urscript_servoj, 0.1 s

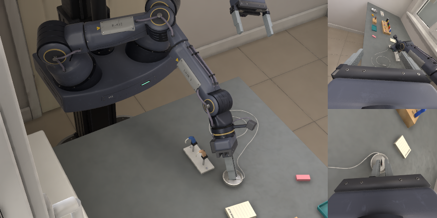R joints -63 98 -73 67 55 33 148, 645 82 25, 62 -12 -77, 51 -69 52, 12. L joints 45 -13 -8 129 67 55 77, 368 352 274, 85 -33 -42, -20 -93 32, 110. Torso joints 493. Camera 1248 -589 1208, -57 39 -72, 54 84 3
servoj([-1.1056, 1.7158, -1.2784, 1.1653, 0.9665, 0.5761, 2.5815]) # right
rq_move(226) # right
servoj([0.7822, -0.2354, -0.1420, 2.2506, 1.1766, 0.9574, 1.3465]) # left
rq_move(0) # left
set_torso([0.493])

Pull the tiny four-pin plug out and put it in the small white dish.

servoj([-1.1043, 1.7183, -1.2769, 1.1645, 0.9669, 0.5766, 2.5821]) # right
rq_move(228) # right
servoj([0.7821, -0.2350, -0.1416, 2.2501, 1.1764, 0.9570, 1.3474]) # left
